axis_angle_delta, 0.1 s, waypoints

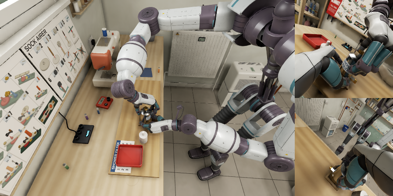R 565 -100 103, 1 1 -100, -100 1 -1, 50, tips 23 18 153, 30 86 154, 6 89 155. L 564 -84 40, 39 -80 -46, -90 -44 0, 32, tips 23 -23 153, 21 -95 154, 8 -56 79. Camera 701 465 850, -17 -66 -74, -97 23 1

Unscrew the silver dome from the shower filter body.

right position: 0.3 0.2 0.0; rotation: -0.01 0.00 1.00 52.0; gripper: 3.5; thumb: 0.1 3.4 -0.7; index: -0.1 -2.2 -0.6; middle: 0.1 -1.2 -0.4
left position: 0.0 -0.2 0.1; rotation: 0.20 -0.52 0.83 0.2; gripper: 1.7; thumb: 0.3 -3.4 -0.9; index: 0.5 3.2 -0.8; middle: 0.0 0.1 0.1
